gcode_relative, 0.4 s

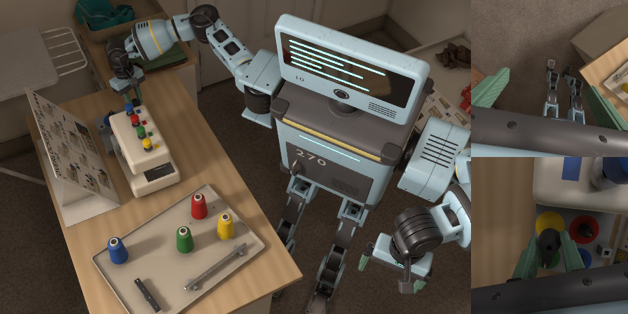R 70 -731 165, 6 21 -98, 97 -25 0, 30. L 388 255 406, 1 -1 -100, 7 -100 1, 110. Base. Camera 961 176 1430, -54 -30 -79, -50 87 1

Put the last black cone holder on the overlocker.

T1 G91 G1 X-2.9 Y2.9 Z-37.8 A0.2 B0.0 C-3.4 S24.5
